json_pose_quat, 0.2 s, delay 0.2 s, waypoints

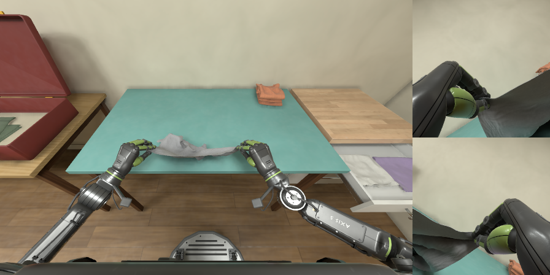R 429 -134 936, 76 42 -49, 45 20 87, 0, tips 13 44 124, 22 48 125, 4 48 126, -12 47 122, -28 49 109. L 432 216 933, 76 -44 -48, -43 20 -88, 0, tips 14 -39 125, 22 -51 126, 5 -50 126, -13 -47 121, -27 -49 110. Base. Head 0 48. Camera 99 0 1364, 67 0 -74, 0 -100 0
{"right": {"position": [0.429, -0.134, 0.936], "rotation": [0.248, 0.456, 0.734, 0.438], "gripper": 0.000, "thumb": [0.013, 0.044, 0.124], "index": [0.022, 0.048, 0.125], "middle": [0.004, 0.048, 0.126], "ring": [-0.012, 0.047, 0.122], "little": [-0.028, 0.049, 0.109]}, "left": {"position": [0.432, 0.216, 0.933], "rotation": [0.246, -0.444, 0.735, -0.449], "gripper": 0.000, "thumb": [0.014, -0.039, 0.125], "index": [0.022, -0.051, 0.126], "middle": [0.005, -0.050, 0.126], "ring": [-0.013, -0.047, 0.121], "little": [-0.027, -0.049, 0.110]}, "base": [0.000, 0.000, 0.000], "head": [0.001, 0.837]}

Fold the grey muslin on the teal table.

{"right": {"position": [0.451, -0.136, 0.973], "rotation": [0.248, 0.457, 0.734, 0.437], "thumb": [0.017, 0.061, 0.117], "index": [0.020, 0.037, 0.121], "middle": [0.005, 0.042, 0.122], "ring": [-0.012, 0.048, 0.122], "little": [-0.028, 0.050, 0.109]}, "left": {"position": [0.455, 0.214, 0.971], "rotation": [0.212, -0.455, 0.758, -0.416], "thumb": [0.017, -0.060, 0.117], "index": [0.020, -0.038, 0.121], "middle": [0.004, -0.045, 0.123], "little": [-0.028, -0.049, 0.110]}, "base": [0.000, -0.001, 0.000]}
